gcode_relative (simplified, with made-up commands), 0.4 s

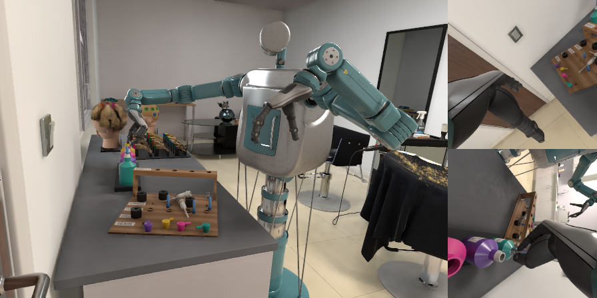R 559 -345 184, 57 18 -80, -42 90 -9, 0, tips 15 37 124, 16 59 125, 6 45 63. L 438 381 339, 0 0 -100, -97 26 0, 96, tips 15 12 123, 21 -106 124, 4 -106 125. Base. Camera 976 883 476, -58 -78 -24, -81 59 6

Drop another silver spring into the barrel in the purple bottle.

T1 G91 G1 X5.3 Y-13.6 Z0.8 A-0.7 B0.2 C-1.8 S0.0
